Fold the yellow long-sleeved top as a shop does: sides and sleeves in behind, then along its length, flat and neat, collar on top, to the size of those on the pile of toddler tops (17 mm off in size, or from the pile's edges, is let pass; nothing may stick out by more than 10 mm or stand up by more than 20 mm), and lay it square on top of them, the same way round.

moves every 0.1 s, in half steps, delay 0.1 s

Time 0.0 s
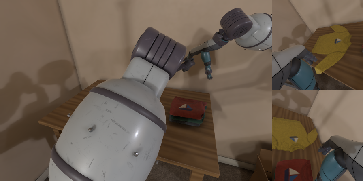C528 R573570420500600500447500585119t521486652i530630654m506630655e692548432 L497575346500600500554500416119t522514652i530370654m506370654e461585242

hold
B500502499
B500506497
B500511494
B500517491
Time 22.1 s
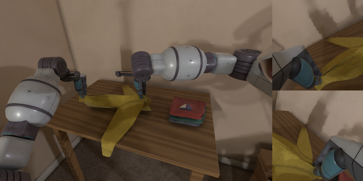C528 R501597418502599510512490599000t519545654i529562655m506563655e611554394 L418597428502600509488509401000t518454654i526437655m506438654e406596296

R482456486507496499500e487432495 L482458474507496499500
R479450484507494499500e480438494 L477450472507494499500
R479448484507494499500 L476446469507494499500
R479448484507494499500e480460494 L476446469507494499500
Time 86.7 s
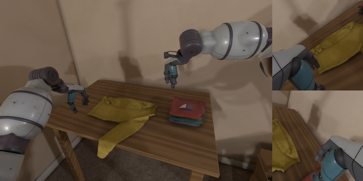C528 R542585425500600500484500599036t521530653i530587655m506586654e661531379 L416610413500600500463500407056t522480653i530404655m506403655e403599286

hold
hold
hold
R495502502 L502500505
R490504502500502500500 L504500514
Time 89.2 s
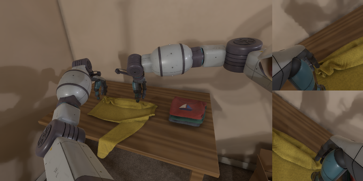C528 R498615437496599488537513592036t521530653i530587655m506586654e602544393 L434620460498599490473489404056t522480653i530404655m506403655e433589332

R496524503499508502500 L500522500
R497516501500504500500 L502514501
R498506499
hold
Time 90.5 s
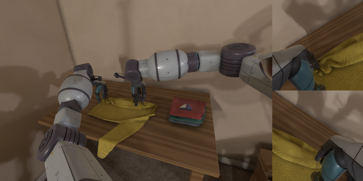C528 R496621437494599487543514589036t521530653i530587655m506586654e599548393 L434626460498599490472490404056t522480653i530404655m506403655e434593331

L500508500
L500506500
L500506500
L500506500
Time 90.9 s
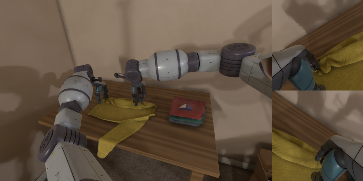C528 R496621437494599487543514589036t521530653i530587655m506586654e599548393 L434627460498599490472490404056t522480653i530404655m506403655e434593331

L500506500
L498506499
L499506497
L500506500
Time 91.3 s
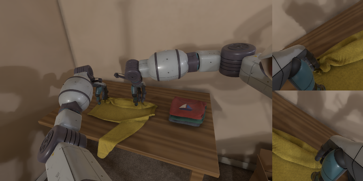C528 R496621437494599487543514589036t521530653i530587655m506586654e599548393 L434629459498599490472490404056t522480653i530404655m506403655e434594331

L500506500
L500506500
L500506500
L500506500
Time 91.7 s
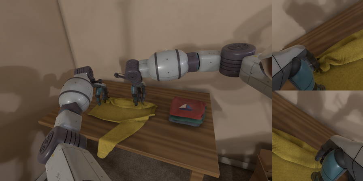C528 R496621437494599487543514589036t521530653i530587655m506586654e599548393 L434630459498599490472490404056t522480653i530404655m506404655e434595331

L500508500
Li499499500
L501506498
hold
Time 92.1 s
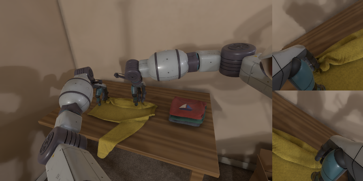C528 R496620437494599487543514589036t521530653i530587655m506586654e599548393 L434631459498599490472490404056t522480653i529404655m506403655e434595330

L498506499
hold
L500506500i501499500
hold
Li501498500
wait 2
R500504500 L500506500
R500508500 L500508500
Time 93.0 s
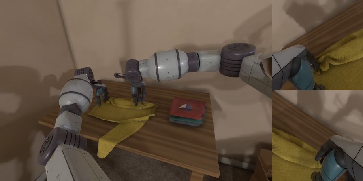C528 R496620437494599487543514589036t521530653i530587655m506586654e599548393 L434631459498600491472490404056t522480653i530404654m506403655e434596330

R499514502 Li500498501
R497518501499502502500 Lm500501499
R497524501e493506501
R499526502 L498508499
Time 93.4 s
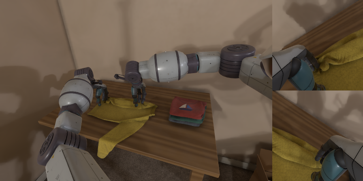C528 R496623437494599487543514589036t521530653i530587655m506586654e599550393 L434631459498600491472491404056t522480653i530404655m506404654e434596330

R499524502
R500524500 Lm500499501
R502520501
R504518502 Li499498500
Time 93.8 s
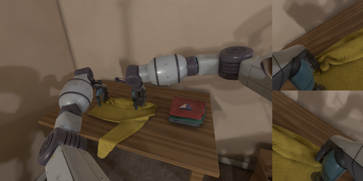C528 R496629437493599487544515589036t521530653i530587655m506586654e598552393 L434631459498600491472491404056t522480653i530404655m506404654e434596330

R508512502
R510506503
R512502502 L500508500
R512502502
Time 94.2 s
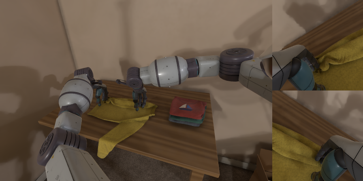C528 R498630438493599487544514589036t521530653i530587655m506586654e600553393 L434631459498600491472491404056t522480653i529404655m506404655e434596330

R514502503
R518502505
R520502506 L498510499i500498500
R520502506e518496500
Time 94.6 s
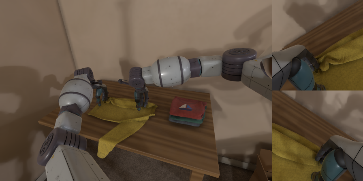C528 R501630438493599487544514589036t521530653i530587655m506586654e604553394 L434631459498600491472491404056t522480653i529404655m506404655e434596330

R518502505e513492500 Li501497500
R515502506 L500508500
R511502506
R505502503 L500510500i500498500
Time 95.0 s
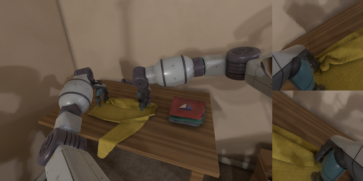C528 R505631439493599487544514589036t521530653i530587655m506586654e607552394 L434631459498600491472491404056t522480653i530403654m506404655e434596330

R502500501
Lm500500499
hold
L500508500
hold
Li500498501m500500501
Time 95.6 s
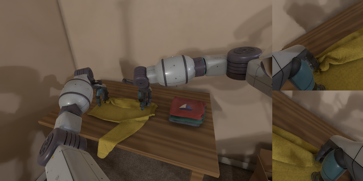C528 R506631439493599487544514589036t521530653i530587655m506586654e607552394 L434631459498600491472491404056t522480653i530404655m506404654e434596330

R499502502
hold
hold
R499502502
hold
Lm501499500
hold
hold
hold
hold
Lm499500500
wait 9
R499506502
R500510500
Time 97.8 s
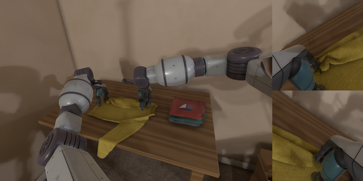C528 R505631439493599487544514589036t521530653i530587655m506586654e607553394 L434631459498600491472491404056t522480653i530404655m506403654e434596330

R498512499 Li501498500
R498512499
R498512499
L499510502i500498500
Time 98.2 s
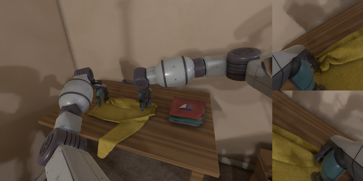C528 R505632439493599488544514589036t521530653i530586655m506586654e607553394 L434631459498600491472491404057t522480653i530403655m506403654e434596330

hold
R498512499 Lm501501500
hold
Ri500500499
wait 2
Ri500500501 L498510499i499498500m499500500
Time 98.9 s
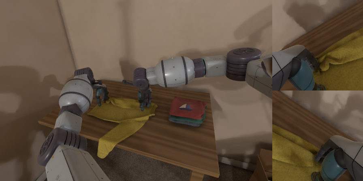C528 R505632439493599488544514589036t521530653i530586654m506586654e607553394 L434631459498600491472491404056t522480653i530404654m506404654e434596330

hold
R498512499 Li499499500m499499500
Lm500499500
Ri501501500m500501501 L499510502
R498512499 Li500499501
hold
Ri500501501
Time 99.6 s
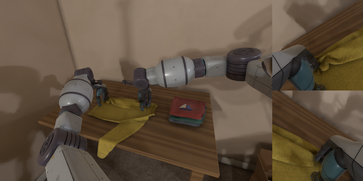C528 R505632439493599488544513589036t521530653i530586654m506586654e607553394 L434631459498600491472491404056t522480653i529404655m506404654e434596330

Li500499500
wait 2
R500506500t500498500i500503501m501502501 L497504501
R500498500t500495500i500507500m501507500 L497498501
R497486501t500492500i500512500m500511500 L498486499i501499501
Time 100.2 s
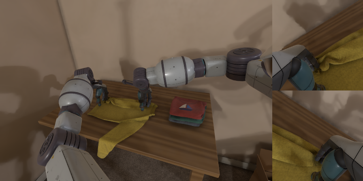C528 R505631439493599488544514589040t521528653i530588655m506588655e607553394 L434631459498600491472490404056t522480653i530403655m506404654e434596330

R497472501498500499500t500493500i500513500m500512500 L498472499499500502500
R499460497i500507500m500505500 L499460497
R499454493i500499500m500499500 L498454495502500501500i500501499
R495452484500498500500e501470498 L494456486
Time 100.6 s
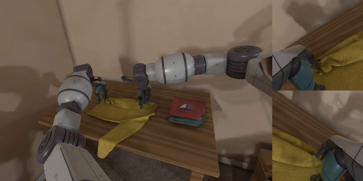C528 R505624439494599487544514589056t521521653i530598655m506598655e607550394 L434623459497600491472490404057t522480653i530403655m506403654e432593330

R491454475501496498500e499466497 L488462476503500499500
R485458460504494497500 L482464461504502497500
R481462447506494497500 L479466450504504497500
R477466438506494497500 L476470444503506499500
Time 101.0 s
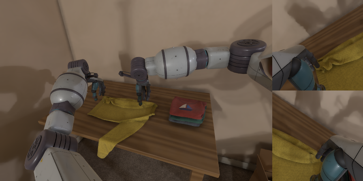C528 R502615430495599490541511591055t521521653i530596655m506596655e607544393 L430615451498600494471493405056t522480653i530404654m506403654e426594323

R474470434506494497500e480472496 L475478441503506499500
R476478435505492496500 L477484442502504496500
R478484436504492497500 L477490445502502496500
R477488440504492497500 L482496449501502498500
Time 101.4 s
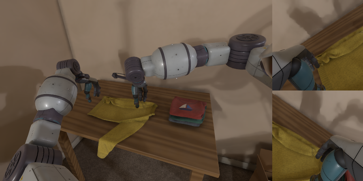C528 R497609416498600495536506593054t521521653i530596655m506596655e603539392 L425611439498600496468496405056t522480653i530404654m506403654e417597312

R477492442504494497500 L483500452501504498500
R477494442501494498500e475488496 L483500452e470506454
R477494442501492498500e475486496 L483502452501502498500
R477492440503492499500e475488496 L485498451
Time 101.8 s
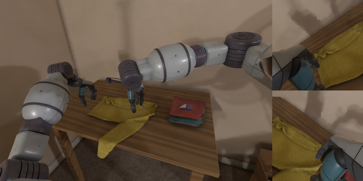C528 R492608404499600497531503595054t521521653i530596655m506596655e597537392 L422611428499600498466498406056t522480653i530404654m506403654e411599302

R477494440503492499500e471494496 L487500452501502498500
R478498443501492498500e471494496 L490500456501502498500
R478498448501492498500 L491500461
R482498457500494500500 L493500467500502500500
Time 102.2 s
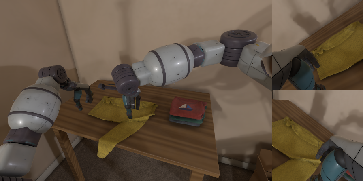C528 R488607393500600499526501597054t521521653i530596655m506596655e593535391 L420611420499600499465499406056t522480653i530404654m506403654e408600294

R487498466500496500500 L494500474
R492500477500498500500 L496500482
R494500486500498500500 L498502490
R498500492 L498502495
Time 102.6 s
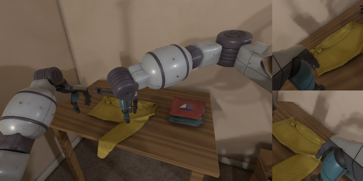C528 R486606386500600500523500597054t521521653i530596655m506596655e588535390 L419611414499600499464499407056t522480653i530404654m506403654e405601288

R499500497
hold
hold
R495502497
R490504493497500501500
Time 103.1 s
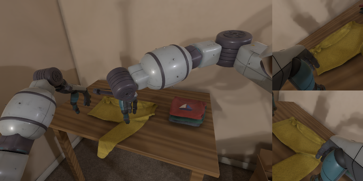C528 R485606385500600499523501597054t521521653i530596655m506596655e588536390 L419611414499600499464499407056t522480653i530404654m506403654e405601288

R480508487496502500500
R473512483496502500500e472508497
R464518478495504502500e464510495 L500500500
R459522476494504503500
